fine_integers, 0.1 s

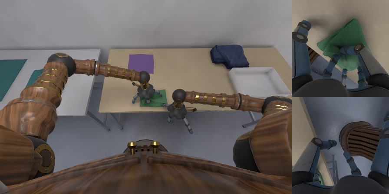R 363 -237 835, -18 -11 -98, -58 82 1, 40, tips 0 -30 179, 146 0 157, 0 29 179, -146 0 157. L 540 -29 833, -3 -9 -99, 98 18 -5, 3, tips 0 14 175, 119 0 175, 0 -9 172, -118 0 176. Base. Camera 101 -4 1704, 47 -1 -88, -3 -100 0
36293,-23698,83538,8934,-27970,793,3977,0,-3004,17919,14586,15,15750,-20,2933,17884,-14581,-14,15729,53962,-2937,83264,19850,23873,-1472,321,0,1356,17458,11873,-10,17525,-44,-925,17239,-11832,-3,17560,0,0,0

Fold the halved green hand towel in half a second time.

36286,-23700,83512,8923,-27936,806,3990,0,-3012,17917,14539,16,15749,-20,2927,17880,-14581,84,15729,54209,-2824,83291,19848,23877,-1466,0,0,784,17140,11599,-10,17648,1,-162,16801,-11583,-3,17689,6,0,0
